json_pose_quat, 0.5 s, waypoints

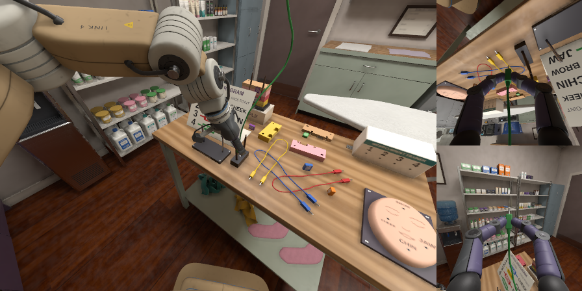R 465 -10 642, 83 53 14, 54 -84 -1, 6, tips 0 -12 146, 0 10 146. L 445 -1 141, 25 -35 -90, 84 54 2, 5, tips 0 9 145, 0 -13 146. Base. Camera 113 11 459, 72 11 -69, 14 -99 0
{"right": {"position": [0.465, -0.010, 0.642], "rotation": [0.217, -0.632, -0.180, -0.722], "gripper": 0.006, "thumb": [0.000, -0.012, 0.146], "index": [0.000, 0.010, 0.146]}, "left": {"position": [0.445, -0.001, 0.141], "rotation": [0.198, 0.471, 0.854, -0.095], "gripper": 0.005, "thumb": [0.000, 0.009, 0.145], "index": [0.000, -0.013, 0.146]}, "base": [0.000, 0.000, 0.000]}

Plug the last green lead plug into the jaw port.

{"right": {"position": [0.483, -0.068, 0.562], "rotation": [0.171, -0.754, -0.169, -0.611], "gripper": 0.000, "thumb": [0.000, 0.013, 0.132], "index": [0.000, -0.024, 0.124]}, "left": {"position": [0.452, 0.021, 0.251], "rotation": [0.306, 0.416, 0.848, -0.119], "gripper": 0.000, "thumb": [0.000, -0.017, 0.129], "index": [0.000, 0.026, 0.120]}}
